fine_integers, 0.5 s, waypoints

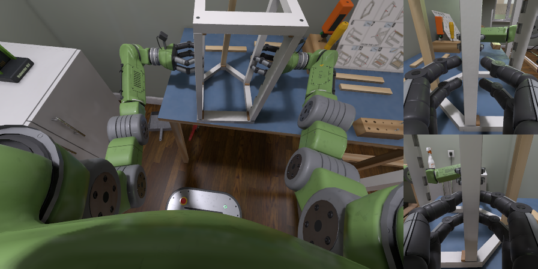R 627 -122 132, -10 100 1, 100 9 1, 15, tips 19 -15 144, 18 16 145, -18 15 145, -18 -15 145. L 606 80 135, 10 -100 0, -100 -10 -1, 26, tips 18 21 145, 18 -21 146, -18 -21 145, -18 21 145. Base. Camera 93 8 548, 44 6 -90, 13 -99 0
62667,-12243,13183,-11262,-12544,-11520,1454,1854,-1460,14438,1842,1595,14487,-1842,1513,14494,-1842,-1543,14499,60631,8049,13473,12789,-11736,12861,2581,1850,2069,14483,1842,-2112,14561,-1842,-2082,14540,-1842,2085,14549,0,0,0

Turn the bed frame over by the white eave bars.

62553,-12078,12092,-11320,-12543,-11390,34,1807,1997,12078,1842,-3305,10622,-1842,-3463,10500,-1842,3472,10503,60823,8046,13198,12799,-11725,12844,4216,1850,2944,14631,1842,-2974,14611,-1842,-2962,14589,-1842,2944,14598,2,15,0
